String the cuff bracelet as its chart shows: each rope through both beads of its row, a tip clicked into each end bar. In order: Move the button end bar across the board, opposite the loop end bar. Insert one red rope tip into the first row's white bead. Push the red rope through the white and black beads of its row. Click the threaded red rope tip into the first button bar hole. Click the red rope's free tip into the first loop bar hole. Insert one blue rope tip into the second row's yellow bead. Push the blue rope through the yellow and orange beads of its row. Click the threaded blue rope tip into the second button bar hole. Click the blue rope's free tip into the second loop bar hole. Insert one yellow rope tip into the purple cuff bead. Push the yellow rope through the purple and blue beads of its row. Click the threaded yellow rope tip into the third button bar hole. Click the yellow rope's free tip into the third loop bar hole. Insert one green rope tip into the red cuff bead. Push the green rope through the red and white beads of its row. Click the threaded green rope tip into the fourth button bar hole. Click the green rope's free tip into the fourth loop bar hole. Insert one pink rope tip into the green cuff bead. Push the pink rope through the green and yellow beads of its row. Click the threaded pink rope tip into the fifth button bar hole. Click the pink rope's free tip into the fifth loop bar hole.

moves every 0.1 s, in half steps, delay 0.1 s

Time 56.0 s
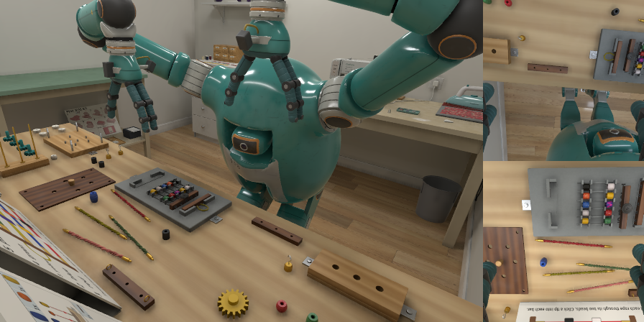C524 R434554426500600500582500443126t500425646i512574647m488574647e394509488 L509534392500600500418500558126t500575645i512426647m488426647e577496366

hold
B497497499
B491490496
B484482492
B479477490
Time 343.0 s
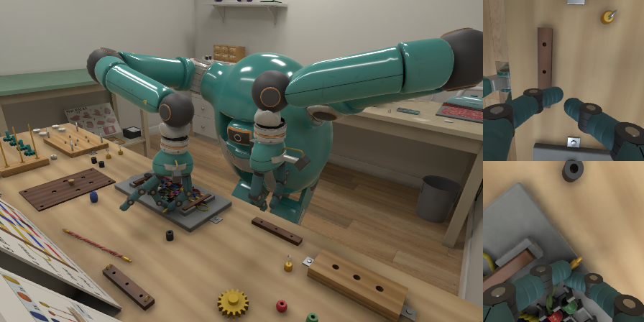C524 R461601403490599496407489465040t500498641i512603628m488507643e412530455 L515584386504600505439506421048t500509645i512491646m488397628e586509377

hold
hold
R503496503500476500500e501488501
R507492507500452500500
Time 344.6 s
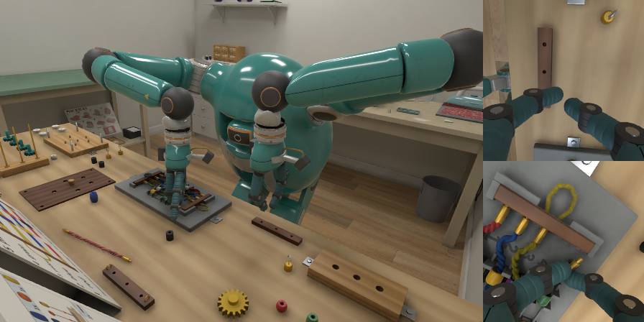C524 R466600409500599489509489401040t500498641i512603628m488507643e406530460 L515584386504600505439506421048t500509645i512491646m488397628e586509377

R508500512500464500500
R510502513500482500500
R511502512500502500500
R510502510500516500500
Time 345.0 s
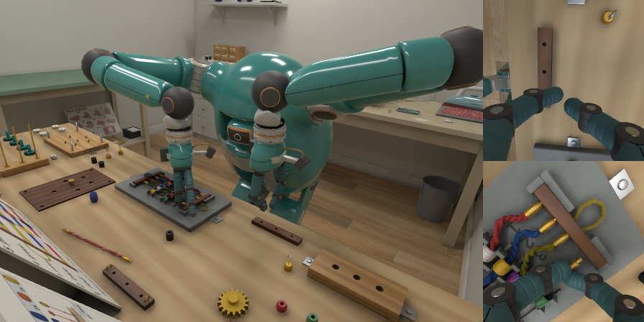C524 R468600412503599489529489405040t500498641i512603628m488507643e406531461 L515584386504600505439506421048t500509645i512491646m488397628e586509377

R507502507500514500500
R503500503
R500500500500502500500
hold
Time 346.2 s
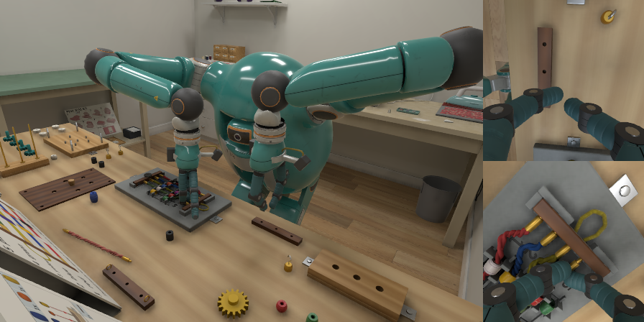C524 R470600412498600494523494403040t500498641i512603628m488507643e410530457 L515584386504600505439506421048t500509645i512491646m488397628e586509377

R506500495
R506498492
R506498492
R509498492
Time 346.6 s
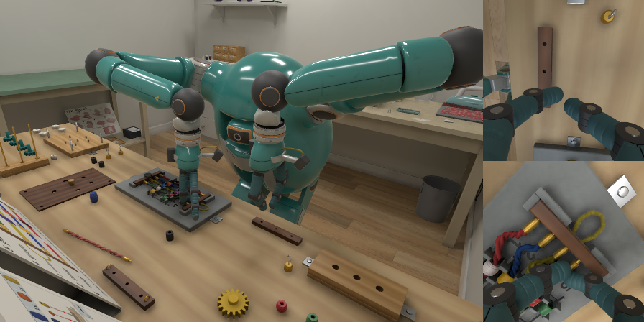C524 R470600411497600494523495403040t500498641i512603628m488507643e410530456 L515584386504600505439506421048t500509645i512491646m488397628e586509377

hold
R510498493
R510500493
R512498492
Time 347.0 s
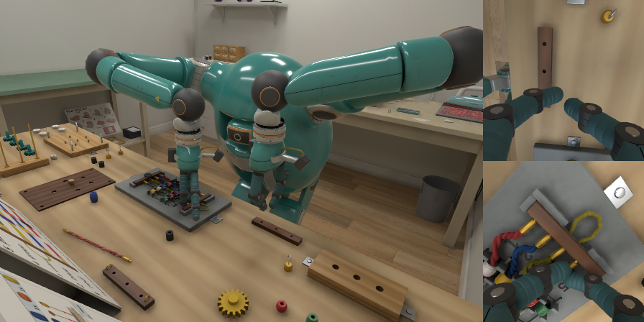C524 R471600411497600494523495403040t500498641i512603628m488506643e411530455 L515584386504600505439506421048t500509645i512491646m488397628e586509377

hold
R507498493
R509498492
hold
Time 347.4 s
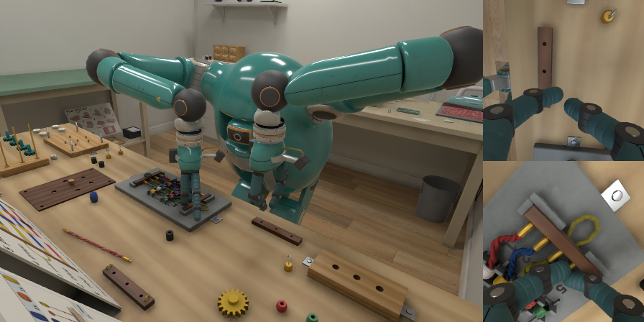C524 R471600411497600494523495403040t500498641i512603628m488506643e412530455 L515584386504600505439506421048t500509645i512491646m488397628e586509377

hold
R504498499
R501496501
R500496503
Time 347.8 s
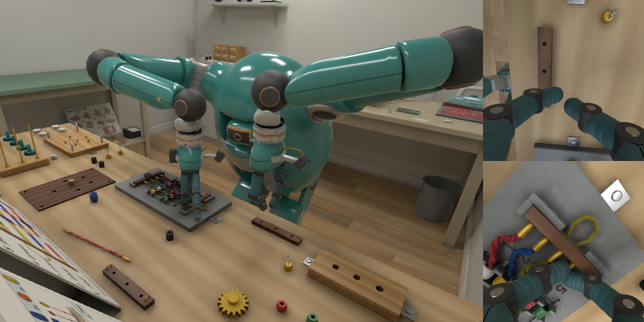C524 R471600411497600494523495403040t500498641i512603628m488506643e411530456 L515584386504600505439506421048t500509645i512491646m488397628e586509377

hold
hold
hold
Rt500490506m500506503
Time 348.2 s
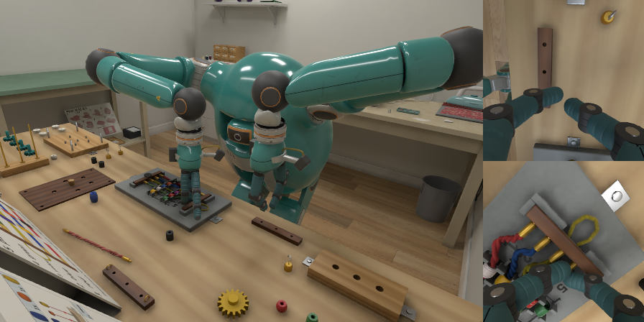C524 R471600411498600493523494403040t500498641i512603628m488507643e411530456 L515584386504600505439506421048t500509645i512491646m488397628e586509377

Rt500486507m500509504
R500500500t500483507m500512505
hold
Rt500498499m500507503
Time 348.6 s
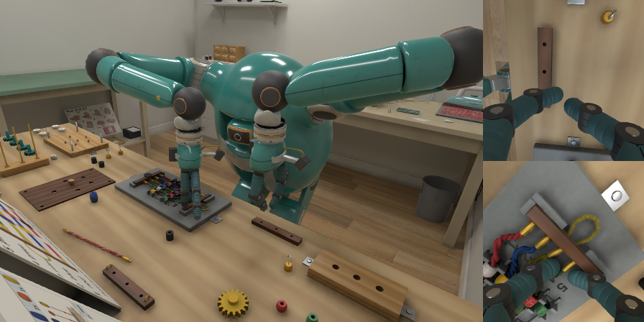C524 R471599411498600493523494403055t500485647i512603628m488512646e411530456 L515584386504600505439506421048t500509645i512491646m488397628e586509377

Rt500504498m500504502
Rt500506498m500502500
Rt500506499m500499499
Rt500504499m500497497
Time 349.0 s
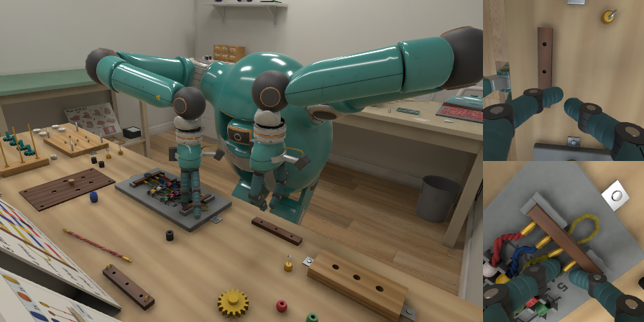C524 R471599411498600493523494403050t500490645i512603628m488512645e411530456 L515584386504600505439506421048t500509645i512491646m488397628e586509377

Rm500495497
hold
Rt500499501m500499500
Rt500501500m500501502
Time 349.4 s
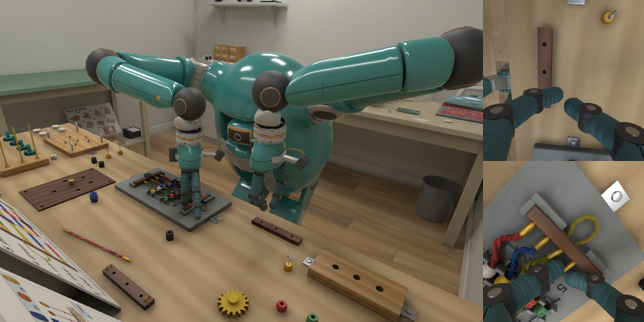C524 R471600411498600493524494403047t500492644i512603628m488508643e411530456 L515584386504600505439506421048t500509645i512491646m488397628e586509377

Rm500502503
R499500501t500501499m500501501
R496498504
R493496504m500500499
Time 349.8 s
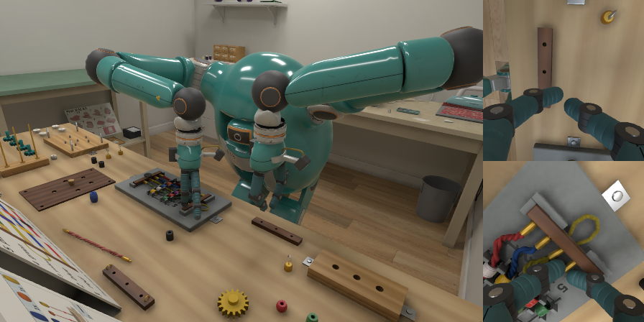C524 R471599411498600493524494403046t500493644i512603628m488510645e410530456 L515584386504600505439506421048t500509645i512491646m488397628e586509377

R493492504t500499501
R494486503t500498501m500500501
R497478503
R497468503t500499501m500500502
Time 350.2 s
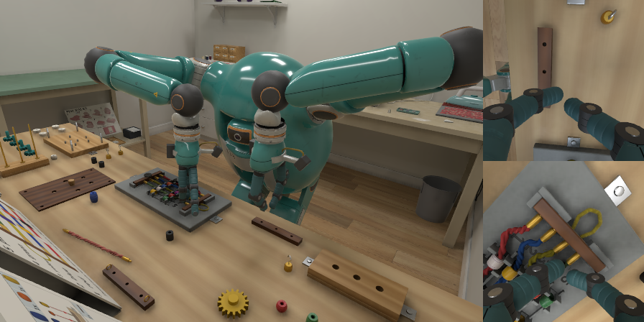C524 R470596412498600493524494403048t500492644i512603628m488510645e409528458 L515584386504600505439506421048t500509645i512491646m488397628e586509377

R499462501t500499501e503472506 Le501500501
R500474500
hold
hold
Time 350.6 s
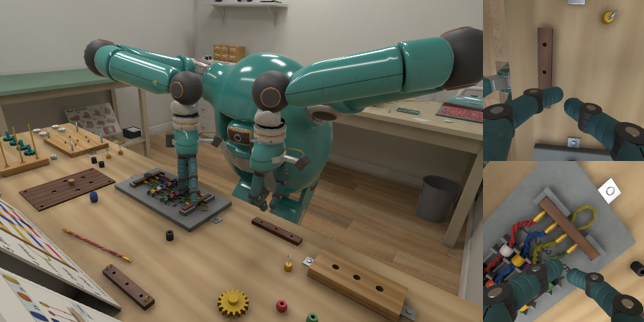C524 R469591412498600493524494403049t500491646i512603628m488510647e409525459 L515584386504600505439506421048t500509645i512491646m488397628e586509377

hold
R500500500i500495504m500511500
Ri500483512m500513500
Ri500479514m500523504
Ri500478513m500523504
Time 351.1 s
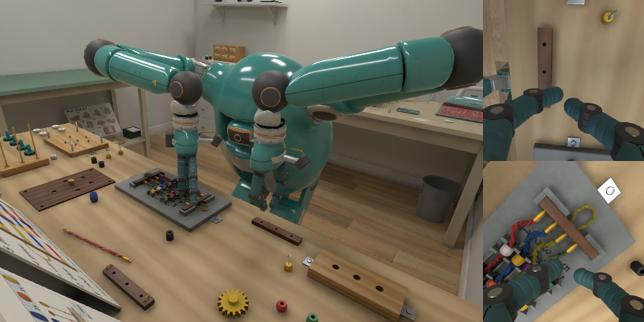C524 R469591412498600493524494403049t500491646i512590638m488523648e409525459 L515584386504600505439506421048t500509645i512491646m488397628e586509377

Ri500477510m500523502
Ri500477509m500524500
Ri500476507m500524498
Ri500476505m500524496
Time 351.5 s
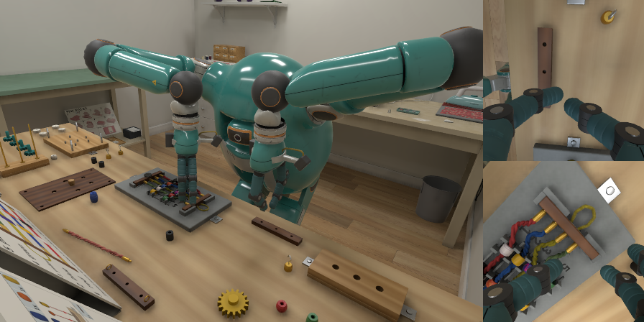C524 R469591412498600493524494403050t500491646i512563650m488553650e409525459 L515584386504600505439506421048t500509645i512491646m488397628e586509377

Ri500476503m500524494
Ri500476501m500523492
Ri500476499m500523490
Ri500476497m500521489
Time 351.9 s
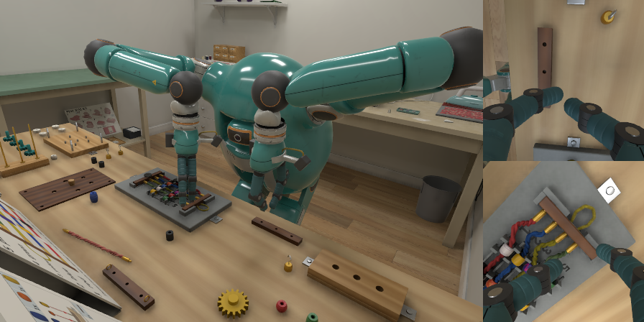C524 R469591412498600493524494403050t500491646i512533653m488582642e409525459 L515584386504600505439506421048t500509645i512491646m488397628e586509377

R494496497i500477495m500516490
R472474485500494500500i500482495m500512492
R446454471500486500500m500509493
R426462462501466499500m500507495
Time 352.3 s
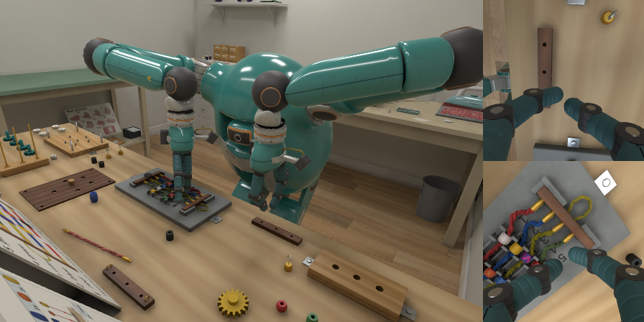C524 R463586409498600493528494404047t500491646i512510647m488599631e407523461 L515584386504600505439506421048t500509645i512491646m488397628e586509377

R416484458501446499500
R414498455501436499500
R414500455501434499500
R412500453500436500500e491514505
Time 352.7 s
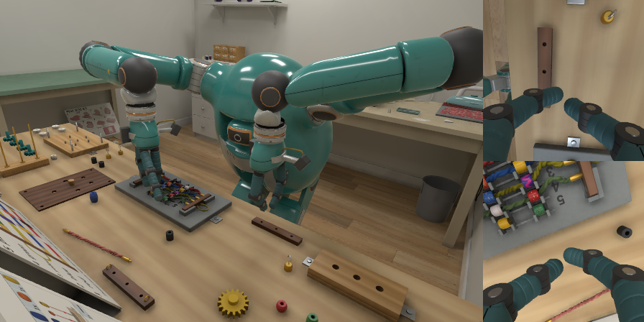C524 R445584399503600495566494426048t500491645i512508647m488604628e402527465 L515584386504600505439506421048t500509645i512491646m488397628e586509377

R411500455500436500500e499510499
R414500455501434499500
R414502455501434499500
R414502455500434500500
